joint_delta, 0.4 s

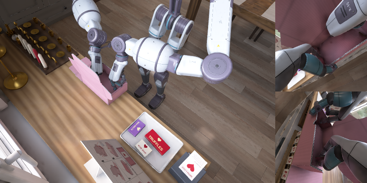R joints 59 45 -89 110 11 -46 18, 598 -81 785, 44 -24 -86, 46 89 -2, 0, tips 18 45 152, 28 63 154, 6 64 153. L joints 64 38 -87 115 34 -96 74, 501 108 827, -32 27 -91, -95 -8 31, 29, tips 74 -34 146, 29 -126 155, 8 -41 91. Torso joints 552. Camera 956 563 1720, -44 -34 -83, -68 73 6

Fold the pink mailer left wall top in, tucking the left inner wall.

R499496494489504502497500t506522492i501486494m500496498 L492495499480493507502499t499498501i497500500m500498497 T498
